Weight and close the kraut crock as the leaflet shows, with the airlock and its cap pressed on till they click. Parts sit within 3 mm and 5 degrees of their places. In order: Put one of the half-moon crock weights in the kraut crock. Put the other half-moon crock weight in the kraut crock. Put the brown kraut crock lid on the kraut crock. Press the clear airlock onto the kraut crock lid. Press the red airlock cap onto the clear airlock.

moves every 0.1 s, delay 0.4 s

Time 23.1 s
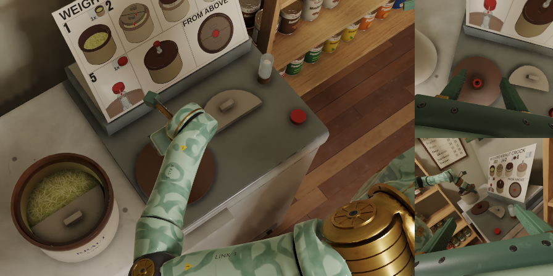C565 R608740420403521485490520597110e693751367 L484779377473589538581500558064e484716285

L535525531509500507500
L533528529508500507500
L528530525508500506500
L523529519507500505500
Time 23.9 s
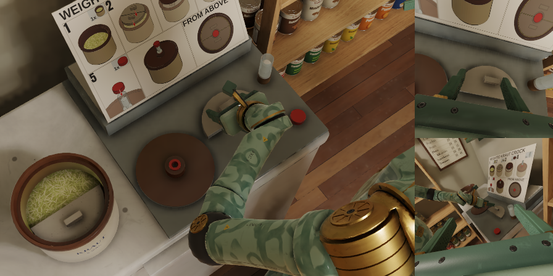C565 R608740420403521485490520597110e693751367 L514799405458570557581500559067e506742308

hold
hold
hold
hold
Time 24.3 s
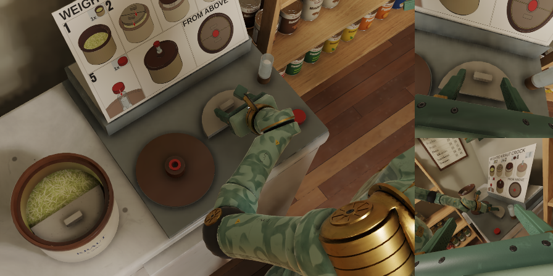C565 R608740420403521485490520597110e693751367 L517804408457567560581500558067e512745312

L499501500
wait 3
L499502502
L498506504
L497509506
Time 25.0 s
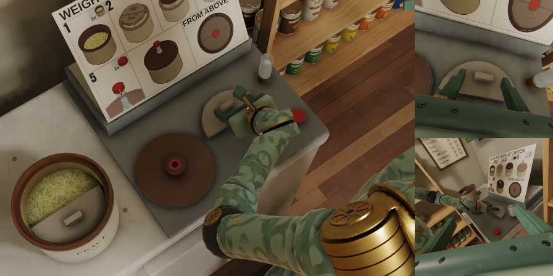C565 R608740420403521485490520597110e693751367 L517805408457567560581500558067e512745312

L495511507
L496510506500501500500
L497507504
L498503502
hold
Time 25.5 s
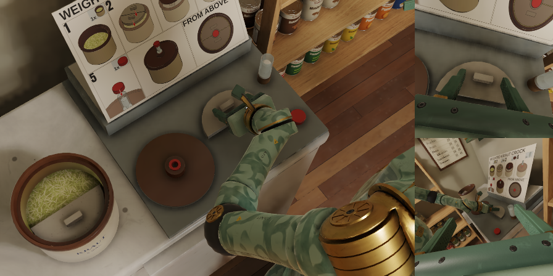C565 R608740420403521485490520597110e693751367 L516807409457567560581500558067e513745314

hold
L500499499500500500460
L500500499500500500460
L500500500500500500460
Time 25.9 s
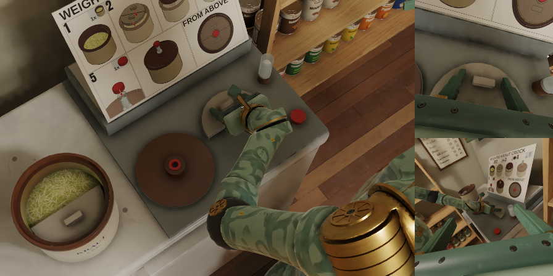C565 R608740420403521485490520597110e693751367 L515811412457567561582500558067e514745316

L500500500500500500461
hold
hold
L500494500
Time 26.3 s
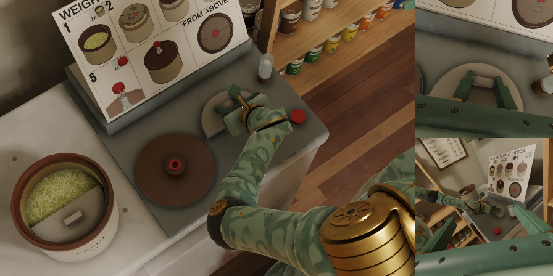C565 R608740420403521485490520597110e693751367 L515810412457567561582500557039e514745316

L498486499
L493471495
L489461490
L481456485
L475456481
L470460477
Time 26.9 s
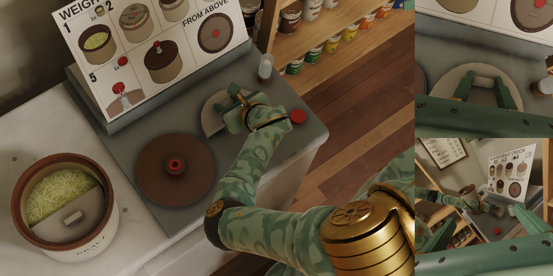C565 R608740420403521485490520597110e693751367 L514807411458567560582500558040e513745315

L467463475
L464466473
L463469472
L462473471
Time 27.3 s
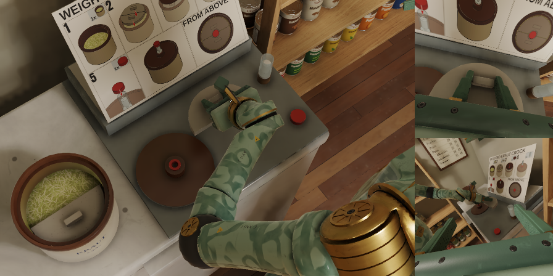C565 R608740420403521485490520597110e693751367 L505789403458568561582500557040e502739306

L461475469
L459478468
L458481467
L458484467
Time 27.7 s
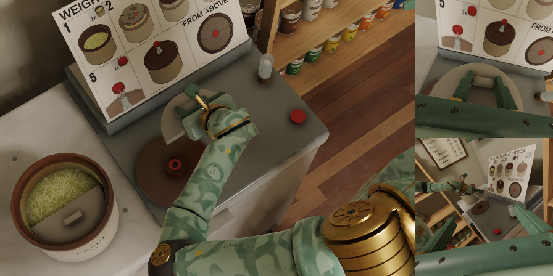C565 R608740420403521485490520597110e693751367 L490775391458567561582500557040e490728293

L458487467
L458490466
L458493465
L457496465500499501500
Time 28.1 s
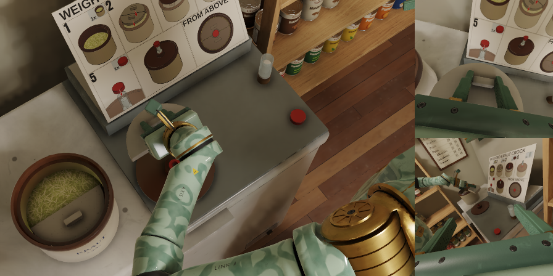C565 R608740420403521485490520597110e693751367 L473767377458567561582500557040e484713277

L457499466
L458502466
L459504466
L461506468
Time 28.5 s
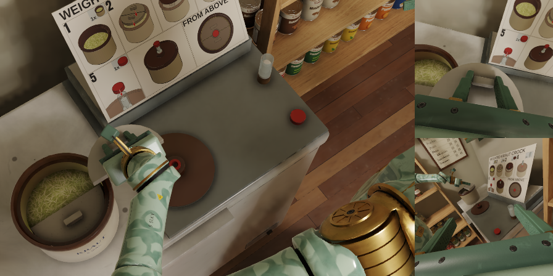C565 R608740420403521485490520597110e693751367 L455764362458567561582500557040e483699264

L466506472
L476505480
L485502488
L494500495500500501500
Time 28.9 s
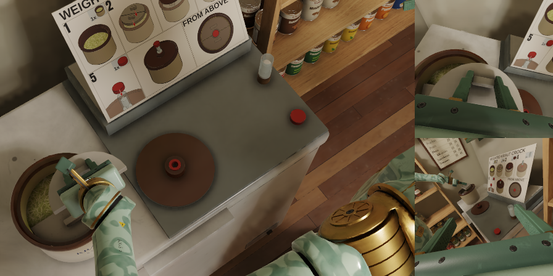C565 R608740420403521485490520597110e693751367 L436767348458567561582500557040e484691258

hold
hold
L501498499
hold
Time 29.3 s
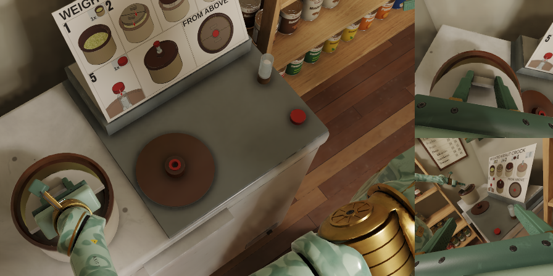C565 R608740420403521485490520597110e693751367 L427769340457567560582500558040e484691257

L499499502
L496500506
L492500513
L488501519
L488504519
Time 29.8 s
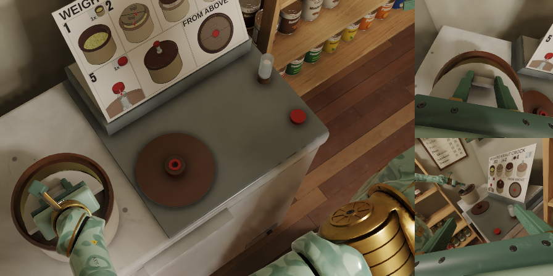C565 R608740420403521485490520597110e693751367 L427769340457567560582501558040e484691257

L493509511
L497513503
L500515499
L500517499
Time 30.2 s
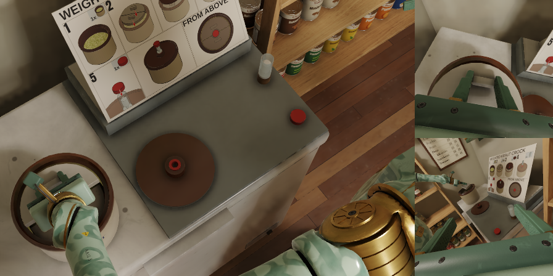C565 R608740420403521485490520598110e693751367 L423770345457567560582500557040e483695262

L500522500
L500521500
L500516499
L501509498
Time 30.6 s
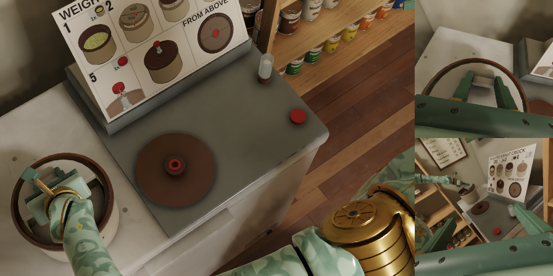C565 R608740420403521485490520597110e693751367 L421776348457567561582500557040e482700266

L501502499
hold
hold
hold
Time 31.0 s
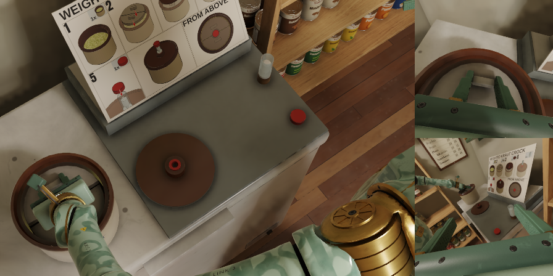C565 R608740420403521485490520597110e693751367 L421785348457567561582500557040e482705270

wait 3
L501499500e499499501
L501500500e498499503
L501501500e499499502
L500502500500500500518e500501502
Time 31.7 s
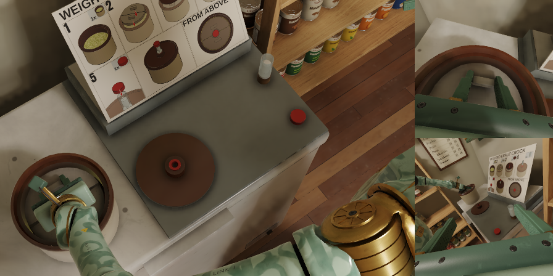C565 R608740420403521485490520597110e693751367 L421786348457567560582500557040e482706271

L500501500e500501501
hold
hold
hold
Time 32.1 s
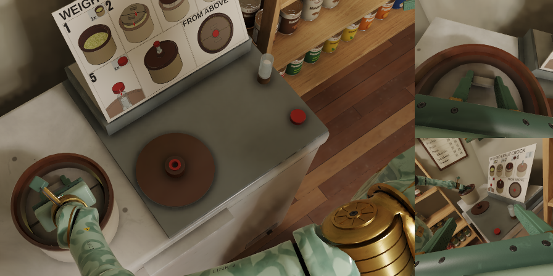C565 R608740420403521485490520597110e693751367 L422787348457567560582500557040e482705272

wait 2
L501493498
L504486497
L512478498500498500500
L520472501500496499500
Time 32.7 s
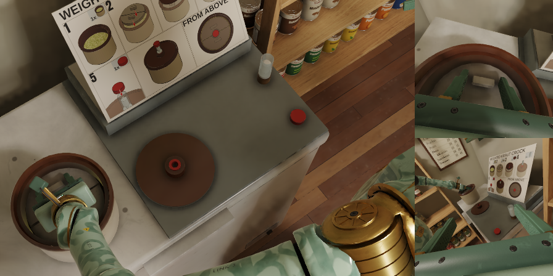C565 R608740420403521485490520597110e693751367 L421788348457567560582500558058e482705272

L530470506500494500500
L540473511500492500506
L546479515500491500500
L549485516500491499505
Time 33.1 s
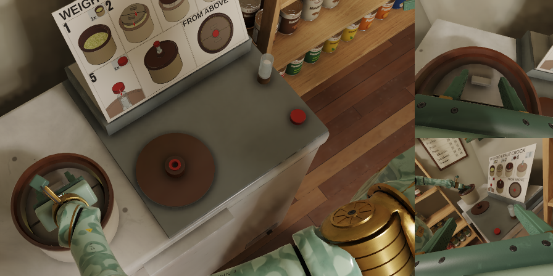C565 R608740420403521485490520597110e693751367 L424782348457567560581500558058e483704267

L551493517500491499500e501514507
L551502517500492499505e502524513
L550512517500492499500
L549520516500491499500
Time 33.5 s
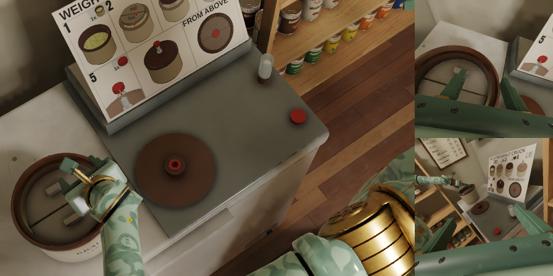C565 R608740420403521485490520597110e693751367 L440770352450567554574501567064e484700260

L544528514499491500500
L540535513499492500500
L535541511500491500500
L530543509500491500503
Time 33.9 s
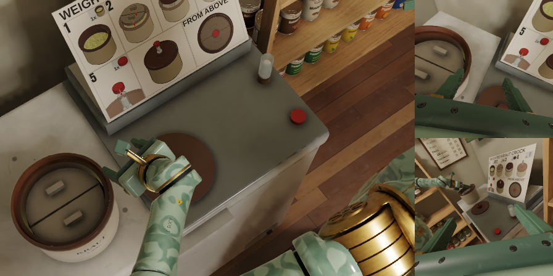C565 R608740420403521485490520597110e693751367 L461770359444567548565500576074e486710265

L526544507500492500500
L521542505500493500500
L514532503500495499500
L509521501500497499500
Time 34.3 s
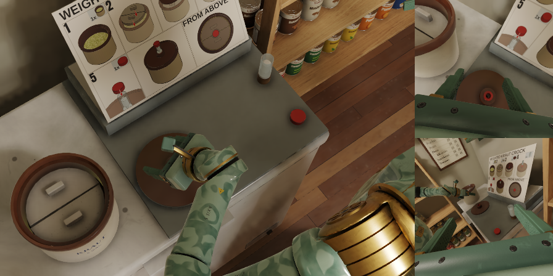C565 R608740420403521485490520597110e693751367 L478785365438568539553500585074e495731275

L504511500
hold
L500500500500500500500
hold
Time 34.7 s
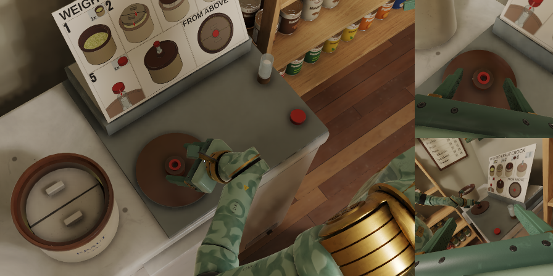C565 R608740420403521485490520597110e693751367 L487802368434568532544500590077e506744283

hold
L498502501
L495505502
L492510503
L490514505
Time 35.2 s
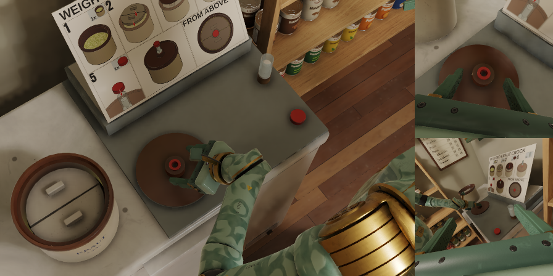C565 R608740420403521485490520597110e693751367 L488805368434568532543500590077e507745284

L491513505
L494509503
L497504501
L499501500
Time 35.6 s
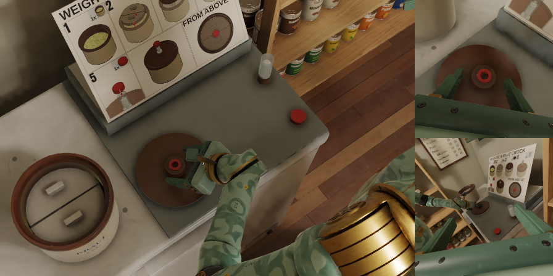C565 R608740420403521485490520597110e693751367 L486809369434568531543500590077e507745285

hold
L500500500500500500460
L500499500500500500460
L500499500500500500460
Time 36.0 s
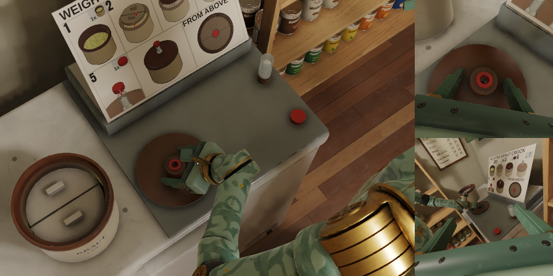C565 R608740420403521485490520597110e693751367 L483812370434568532543500590077e507745288

L500499499500500500490
L500499499500500500490
L500499500500500500490
hold
hold
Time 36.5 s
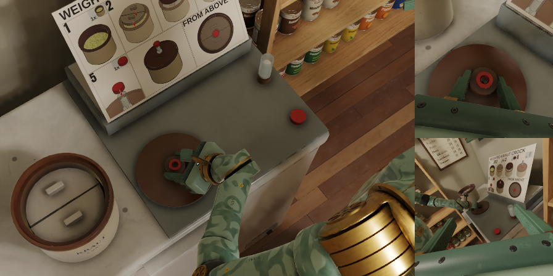C565 R608740420403521485490520597110e693751367 L483812370434568532543500590048e507745288

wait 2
L500494499
L500486499
L499472500
L499460499
L499452498
L497448498
L495447497
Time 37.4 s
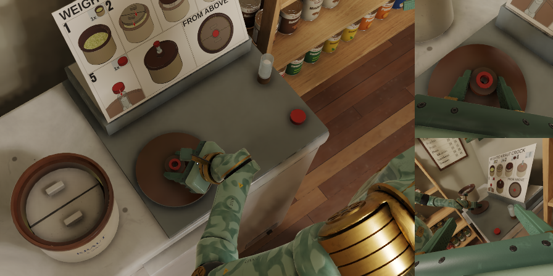C565 R608740420403521485490520597110e693751367 L483810370434569531543500590048e507745287

L494447496
L492447495
L489447493e486484495
L486448490e484480493
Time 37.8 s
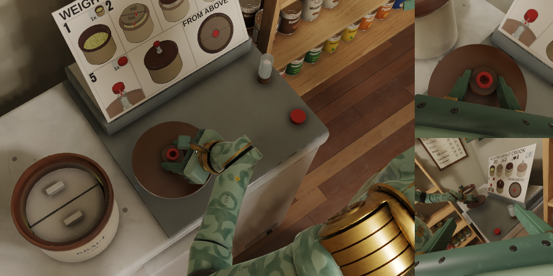C565 R608740420403521485490520597110e693751367 L483791369435569531543500590048e502741283

L482451487e484477490
L476458482e482471483
L470466477501499501500
L464482473
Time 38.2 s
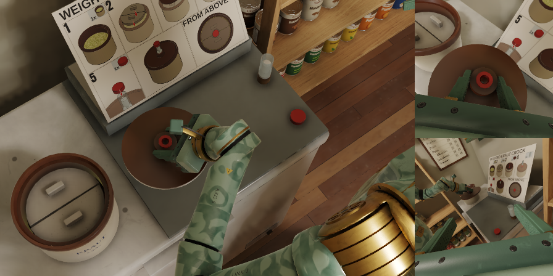C565 R608740420403521485490520597110e693751367 L479769367435569531543500590048e497735280

L460496470
L461509470
L463517471
L465524472
